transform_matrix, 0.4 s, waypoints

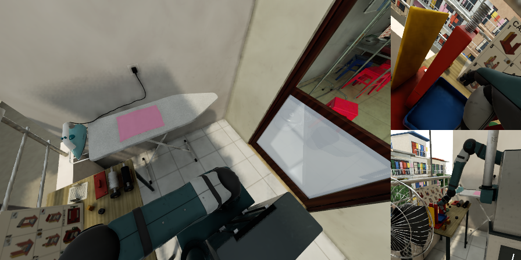R 28 553 53, -5 -1 -100, 4 100 -1, 96, tips 15 -27 114, 21 120 115, 5 120 117. Base. Head -30 53. Camera 4 137 905, 52 -30 -80, -49 -87 0
matrix: -0.998 0.039 -0.048 0.028 0.039 0.999 -0.007 0.553 0.048 -0.009 -0.999 0.053; gripper: 0.096; thumb: 0.015 -0.027 0.114; index: 0.021 0.120 0.115; middle: 0.005 0.120 0.117
base: 0.000 0.000 0.000
head: -0.518 0.929

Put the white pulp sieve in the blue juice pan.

matrix: -0.998 0.037 -0.050 0.028 0.037 0.999 -0.007 0.553 0.050 -0.009 -0.999 0.053; gripper: 0.077; thumb: 0.016 -0.014 0.123; index: 0.015 0.106 0.124; middle: 0.005 0.046 0.084
